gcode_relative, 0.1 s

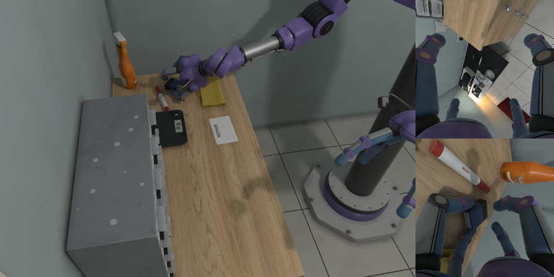R 743 -563 43, 29 -74 -60, -51 -65 56, 61, tips 0 -45 179, 38 0 177, 0 35 176, -47 5 178. L 660 234 229, 57 0 -82, -58 -71 -40, 195, tips 0 110 179, 110 0 179, 0 -110 179, -110 0 179. Camera 1231 365 866, -38 -55 -75, -82 58 -1

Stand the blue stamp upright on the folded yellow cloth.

T1 G91 G1 X-0.1 Y0.0 Z1.8 A0.0 B0.0 C0.0 S40.9
T1 M100 (thumb) 0.0 1.1 -0.5
T1 M100 (index) -0.9 0.0 -0.3
